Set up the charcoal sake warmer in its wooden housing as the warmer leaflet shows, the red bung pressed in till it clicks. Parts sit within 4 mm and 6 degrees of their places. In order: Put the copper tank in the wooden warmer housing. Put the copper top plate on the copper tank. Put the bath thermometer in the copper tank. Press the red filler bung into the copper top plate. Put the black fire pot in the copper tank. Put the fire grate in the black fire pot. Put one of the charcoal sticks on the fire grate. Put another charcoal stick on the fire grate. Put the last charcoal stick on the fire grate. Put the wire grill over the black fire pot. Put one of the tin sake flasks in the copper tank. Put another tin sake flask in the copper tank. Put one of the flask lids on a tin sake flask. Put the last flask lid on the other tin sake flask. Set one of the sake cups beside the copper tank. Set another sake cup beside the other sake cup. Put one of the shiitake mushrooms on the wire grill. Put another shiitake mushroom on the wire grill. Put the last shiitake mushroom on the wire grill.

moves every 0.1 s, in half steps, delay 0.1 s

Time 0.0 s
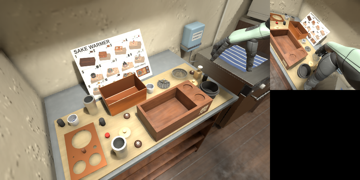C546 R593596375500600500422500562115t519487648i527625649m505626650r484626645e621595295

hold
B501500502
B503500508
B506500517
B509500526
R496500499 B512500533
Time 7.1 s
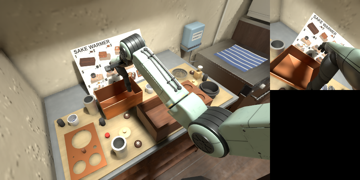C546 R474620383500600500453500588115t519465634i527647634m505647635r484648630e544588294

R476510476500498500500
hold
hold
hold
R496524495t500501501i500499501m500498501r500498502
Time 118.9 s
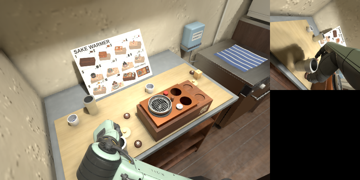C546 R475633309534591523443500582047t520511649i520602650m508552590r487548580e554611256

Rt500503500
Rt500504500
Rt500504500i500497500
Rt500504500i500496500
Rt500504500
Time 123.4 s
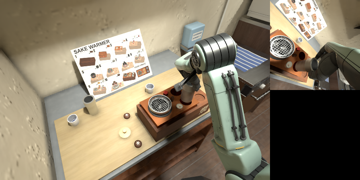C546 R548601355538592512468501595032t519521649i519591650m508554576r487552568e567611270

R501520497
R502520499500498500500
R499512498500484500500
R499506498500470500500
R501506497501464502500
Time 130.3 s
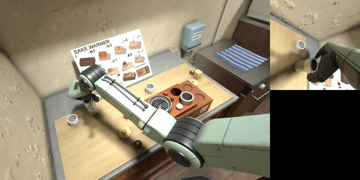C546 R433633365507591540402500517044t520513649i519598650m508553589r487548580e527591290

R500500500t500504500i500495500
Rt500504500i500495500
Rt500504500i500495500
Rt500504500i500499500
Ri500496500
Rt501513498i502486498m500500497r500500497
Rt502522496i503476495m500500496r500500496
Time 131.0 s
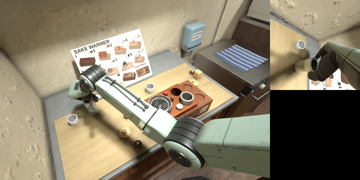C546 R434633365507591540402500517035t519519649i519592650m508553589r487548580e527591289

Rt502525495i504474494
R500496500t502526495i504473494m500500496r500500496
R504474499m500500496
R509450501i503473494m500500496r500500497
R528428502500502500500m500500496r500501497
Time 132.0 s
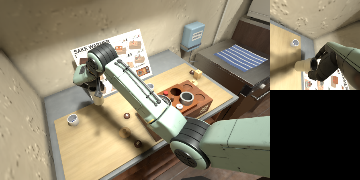C546 R448612366508591540402499522033t520520649i520590650m508553578r487550570e533594290

R593456502499508498500
R597462503499508498500
R600466504499508498500
R598468505499508498500
R600470504499510496500
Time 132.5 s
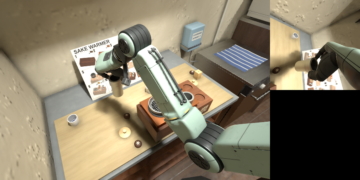C546 R474600367510591540404499528033t520520649i520590650m508554576r487551568e543600289

R599472502497510497500
R601476502497508499500
R602480503499508498500
R602484505499508498500
R604488505499508498500
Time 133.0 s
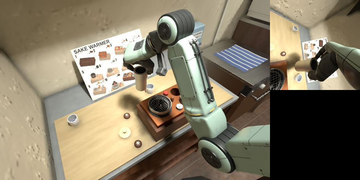C546 R502593367514591539407499536033t520520649i520590650m508554576r487551568e554603290

R604492503499508498500
R604500503497508499500
R600516504499508498500
R591532503499508498500
R566544502
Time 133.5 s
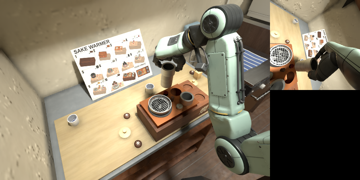C546 R530593369516591538409499542033t520520649i520590650m508554576r487551568e566606288

R536546501
R515530500
R504510499
hold
hold
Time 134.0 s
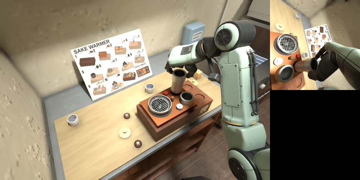C546 R540602369517591537410500544033t520520649i520590650m508554576r487551568e572609280

R500504500497500499500
R500510500
R500516500
R500518500500498500500
R502512499501484502500
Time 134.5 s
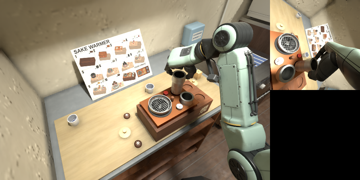C546 R540604369518592536410501544033t520520649i520590650m508554576r487551568e572609279

R501504497501470502500
R504502499500466500500
R504502499500466500500
R502500499500478500500
hold
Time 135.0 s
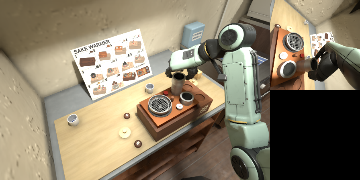C546 R540606369508592539402500520033t520520649i520590650m508554576r487551568e574609281

R499498498498500501500
hold
R500502500
R500520500
R499540498
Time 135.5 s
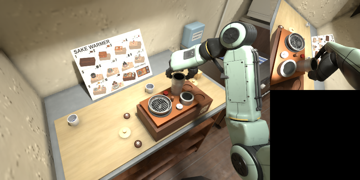C546 R540606369507592539401500517033t520520649i520590650m508554576r487551568e574609282

R499550498
R499550498
R499544498
R500534500
R500524500
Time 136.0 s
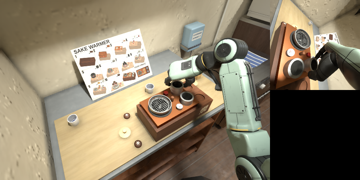C546 R540619369507592539401500517033t520520649i520590650m508554576r487551568e575611274

R501514497
R501506497
hold
R500500500
hold
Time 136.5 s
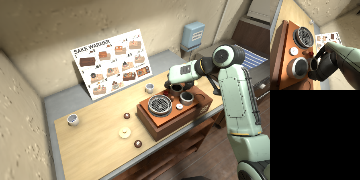C546 R540623369507592539401500517033t520520649i520590650m508554576r487551568e575611272

Rt501520496i502480496r500501500
Rt500507499i500493499r500501500
Rt500499500i500501500r500499500
Rr500499500
hold
Rt500499500i500501500
Rt500497500i500503500
Rt500494500i500507500m500499504r500499503
Rt500496500i500506500m500500507r500499506
Rt500499500i500503500m500500507r500499506
R500498500m500500507r500499507
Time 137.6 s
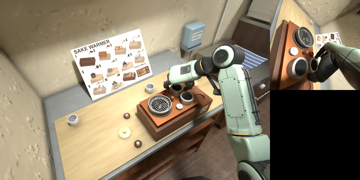C546 R540623369507592539401500517044t520513649i520598650m508553581r487549572e575611272

R500488500m500499506r500499506
R500476500m500499505
R500470500r500500503
R500472500m500500502
R500484500
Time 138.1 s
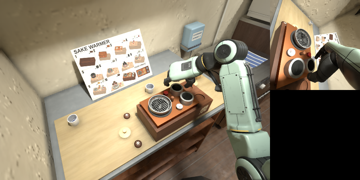C546 R540618369507592539401500517043t520514649i520598650m508552589r487548579e575611274

R500494500
hold
hold
R513492515498506501500t500502500i500498500
R529486533495512504500t500505500i500495500
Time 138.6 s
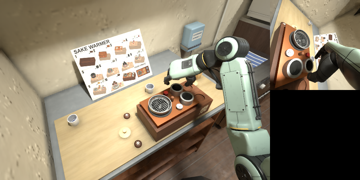C546 R540616369507592539402500518042t520514649i520598650m508552590r487549580e575610276

R543492549490520507500t500509500i500492500
R550504560488528508500t500511500i500490500
R553510561488530508500t500505499i500494499m500500499r500500499
R552514559488530508500t500499500i500499500m499500500r499500500
R550518558488530508500t500499500i500498500m499500500
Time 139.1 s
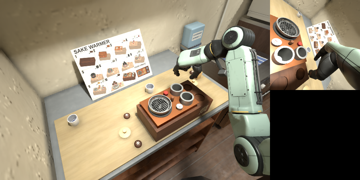C546 R553616383508596527408496539027t520524648i520587650m508552589r487549579e578607286

R550522558488532508500i500499500m500500501
R552524557488532508500t500512498i501488498m501500498r500500498
R550526558488530508500t499501500i499499500m501500500r501500500
R549528556487530506500t500502500i499500500
R549532554487530506500t500497501i499505501
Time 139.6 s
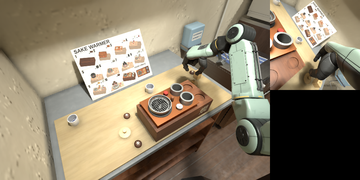C546 R566623398506599512424497565021t520528648i520583649m508552589r486548579e582603297

R546540553488530508500
R542546547490530507500
R532550534493522504500
R519546521497512503500
R507530508
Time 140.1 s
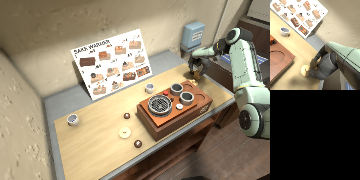C546 R577635410500600499442501581024t520526649i520586650m508552589r487549580e586597305

R500510500502502499500
hold
hold
R500524500t500503500i500498500
R500548500t500506500i501495500
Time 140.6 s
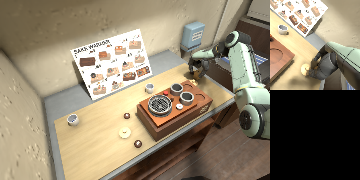C546 R578638411500600500443500582024t520526649i520586650m508552589r487549580e586597305

R499558498
R499552498t500505500i501495500
R499536498t500504500i500495500
R500520500t500504500
R500508500t500504500i500495500
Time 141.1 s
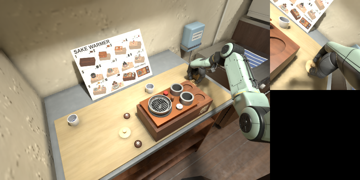C546 R577651410500600500443500582013t520534649i521579650m508552589r487549580e586598304

Rt499504500i500495500
Rt500504500i501495500
Rt500504500i501495500
Rt500505500i501495500
Rt500503499i500497499
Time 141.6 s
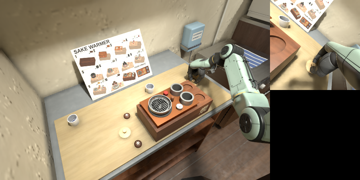C546 R577652410500600500443500582005t520539649i521573651m508552589r487549580e586599303

Rt501508497i501492497m500500497r500500497
Rt501514495i502486495m500499496r500500496
Rt501515495i502486495
Ri502486495m500500496r500500497
R500496500t502514496m500500496r500500497
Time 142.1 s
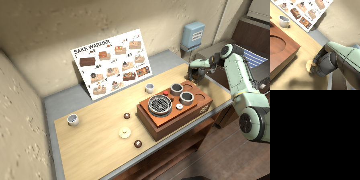C546 R577652410500600500443500582002t519540648i521572650m508551586r487549576e586599303

R500474500m500500496r500500497
R497448499m500500496r500500497
R491424490t503514496m500500496r500501497
R483410480
R471410467m500501497r500501497
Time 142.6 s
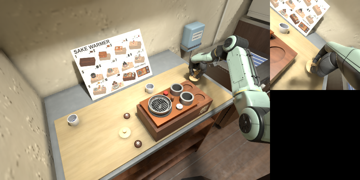C546 R576639409500600501443500582003t519540648i521571650m509552579r487549571e586599303

R461416458
R452426448
R446434442m500501498r499502499
R442444435
R438452431
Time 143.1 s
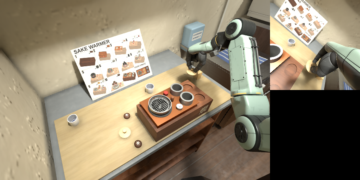C546 R564618396501600501443499582003t519540648i521571650m509554576r486551568e581601299

R435462428
R433470427
R430480424
R432490425
R448512441
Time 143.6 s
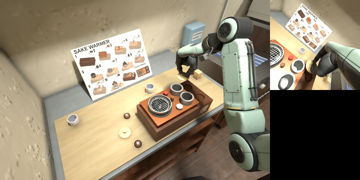C546 R546609376501600501443499582004t519540648i521571650m509554575r486552568e575606289

R467528462
R484524482
R496510495498500501500
hold
hold
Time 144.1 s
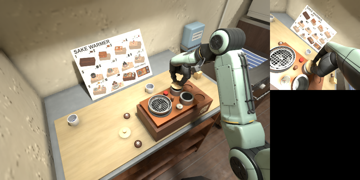C546 R540613369501600500443500582004t519540648i521571650m509554575r486552568e573609280

R499506498499500503500
R501512497499500504500
R502514499501500504500
R501512502
R500510500
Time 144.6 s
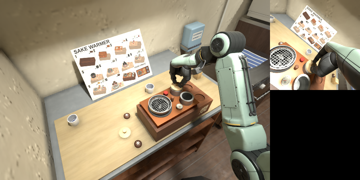C546 R540615369498600500443499582004t519540648i521571650m509554575r486552568e573610279

R499510498
hold
R500502500
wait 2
Rt503511497i502490497
Rt501504499i501497499
Rt500499500i500501500
hold
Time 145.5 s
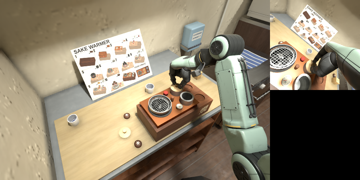C546 R540617369498600500443499582004t519540648i522572650m509554575r486552568e574610277

R500500500t500499500
Rt500499500i500501500
Rt500497500i499503500
Rt500496500i499504500
Rm500500502r500499502
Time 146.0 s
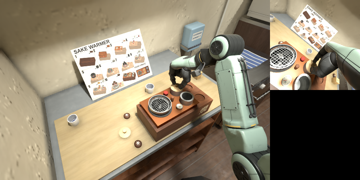C546 R540617369498600500443499582009t519537648i521575650m509554575r486552568e574610277

R500496500t500499500r500498506
R500478500t500497500i499504500m500500506r501497508
R495458497t500493500i499507500m499499510r501498508
R472454484t500492500i499508500
R444462468m499501505r500500503
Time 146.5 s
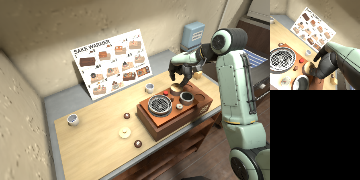C546 R539611368498600500443499582018t519530648i520582650m508553584r487549577e573609280

R420478454m500500503r500500502
R410492447499500498500t501499500
R407502445m500500502
R408508447m500500502
R408516447
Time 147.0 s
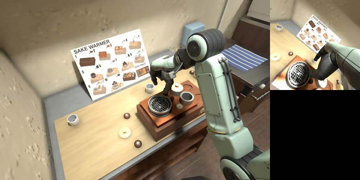C546 R516607355499600500444499583024t520526648i520586650m508553588r487548579e566609277

R410520447
R412528446
R412534448500498500500
R418544453
R423556457
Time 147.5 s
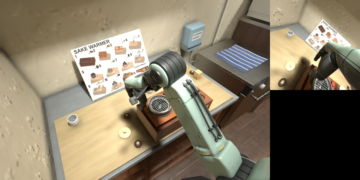C546 R492615341500600500443500582024t520526648i520586650m508552589r487548580e560610270

R435572462
R450584470
R469580482
R487566492
R497536499
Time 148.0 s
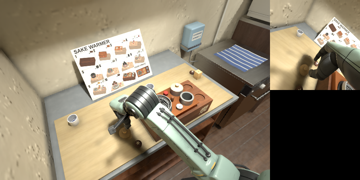C546 R478635333500600500443500582024t520526648i520586650m508552589r487548580e561611263

R502512499
R502502499500500500500
hold
R500504500t500501500i500498500
R501524502t500504500i501495500
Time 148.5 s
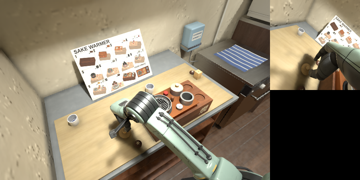C546 R478638332500600500443500582024t520526648i520586650m508552589r487548580e563612262

R501544502
R500554500t500504500i501495500
R500550500t500503500i500495500
R502536499t500503500i500495500
R502522499t500503500i500495500
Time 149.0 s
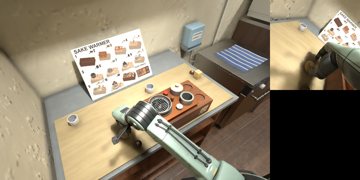C546 R478650333500600500443500582016t520531648i521579650m508553589r487548580e565612260

R500510500t499503500i500495500
Rt499504500i500495500
Rt500504500i501495500
Rt500504500i501495500
Rt500504500i501495500
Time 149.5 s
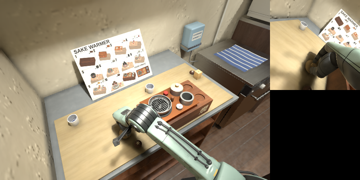C546 R478652333500600500443500582007t519536648i521572650m508553589r487548580e566612260

Rt500499500i500494500
Rt500502500i500496499
Rt501508498i501491497m500500498r500500498
Rt502516496i502488495m500500496r500500496
Rt502517495i503486495
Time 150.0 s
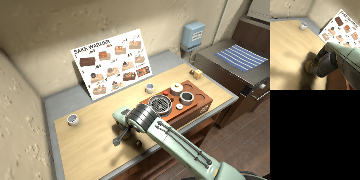C546 R478651333500600500443500582005t519537649i521569650m508553588r487549579e566612260

R500496500t502517495i503485495m500500496r500500496
R500474500m500500496r500500497
R501448502m500500496r500500497
R507422502m500500496r500500497
R514404504
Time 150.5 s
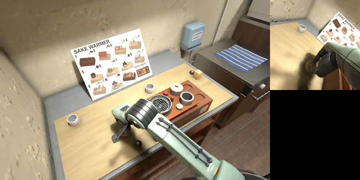C546 R478644333500600500443500582004t519538648i523569651m508553582r487549573e565612260

R526398509m500500496r500501497
R536402514
R550410518
R564418522m500501498r499501498
R577432526
